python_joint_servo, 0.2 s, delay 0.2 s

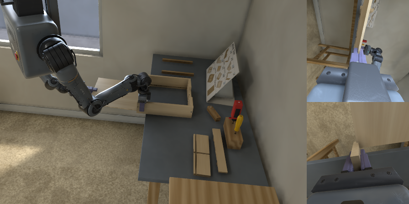R joints 18 -2 -16 79 24 -98 26, 525 -162 37, 0 0 -100, 56 83 0, 19. L joints -12 40 -56 88 34 31 121, 353 150 20, 82 -57 -2, 1 -1 100, 5. Torso joints 500. Base. Camera -252 -1368 1192, 46 65 -61, 85 -53 8
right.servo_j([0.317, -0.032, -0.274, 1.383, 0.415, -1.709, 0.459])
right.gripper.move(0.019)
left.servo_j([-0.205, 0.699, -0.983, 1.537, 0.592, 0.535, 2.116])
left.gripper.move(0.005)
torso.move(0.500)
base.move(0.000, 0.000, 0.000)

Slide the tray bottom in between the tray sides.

right.servo_j([0.318, -0.032, -0.272, 1.381, 0.412, -1.710, 0.455])
right.gripper.move(0.000)
left.servo_j([-0.203, 0.665, -0.980, 1.505, 0.602, 0.568, 2.114])
left.gripper.move(0.000)
